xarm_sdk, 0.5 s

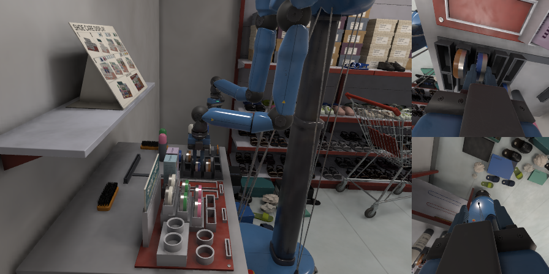R 295 -484 927, 1 0 -100, -79 -62 -1, 59. L 382 120 891, 0 -9 -100, 100 0 0, 21. Base. Camera 381 1239 1421, -2 -94 -35, -100 0 5
right.set_servo_cartesian([294.5, -483.9, 926.5, -179.4, -0.2, -52.0])
right.set_gripper_position(538)
left.set_servo_cartesian([381.9, 120.2, 890.6, -179.9, 5.1, 90.1])
left.set_gripper_position(187)
base.move(0.0, 0.0, 0.0)

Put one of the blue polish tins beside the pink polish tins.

left.set_servo_cartesian([382.8, 120.8, 925.5, -180.0, 5.1, 90.1])
left.set_gripper_position(105)
base.move(0.0, 0.1, 0.0)
